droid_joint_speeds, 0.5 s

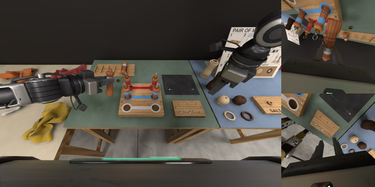R joints 92 75 -86 126 94 -94 2, 341 -290 197, 0 0 -100, 77 -64 0, 30. L joints 75 76 -99 140 18 -31 -108, 406 144 181, 67 -54 -50, 54 82 -17, 27. Torso joints 477. Base. Head 0 55. Camera 112 0 489, 57 0 -82, 0 -100 0

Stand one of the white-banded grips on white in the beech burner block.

[0.00, 0.00, 0.00, 0.00, 0.00, 0.00, 0.00, 0.73, -1.48, -0.12, 0.80, -0.08, -2.17, 0.24, 1.07, 1.00, -0.001, 0.000, 0.000, 0.000, 0.00, 0.00]
